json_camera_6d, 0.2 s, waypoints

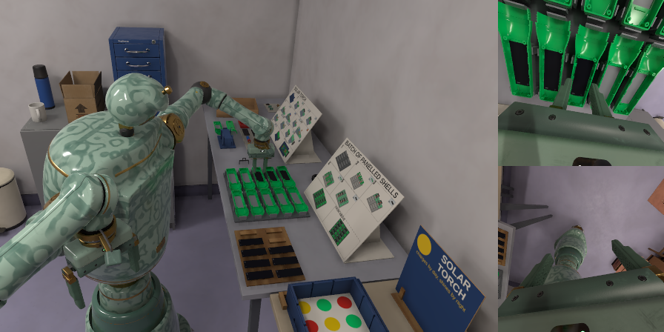R -278 230 719, -4 86 51, -64 37 -67, 110. L 46 15 1617, -6 86 51, -98 5 -18, 34. Base. Camera 895, 6 -86 -51
{"right": {"position": [-0.278, 0.230, 0.719], "rotation": [0.767, 0.354, -0.535, -0.640, 0.369, -0.674], "gripper": 0.110}, "left": {"position": [0.046, 0.015, 1.617], "rotation": [0.182, 0.515, -0.838, -0.982, 0.046, -0.185], "gripper": 0.034}, "base": [0.000, 0.000, 0.000]}

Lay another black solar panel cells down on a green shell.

{"right": {"position": [-0.278, 0.230, 0.719], "rotation": [0.767, 0.354, -0.535, -0.640, 0.370, -0.674], "gripper": 0.110}, "left": {"position": [0.046, 0.012, 1.597], "rotation": [0.238, 0.511, -0.826, -0.969, 0.075, -0.233], "gripper": 0.045}, "base": [0.000, 0.000, 0.000]}
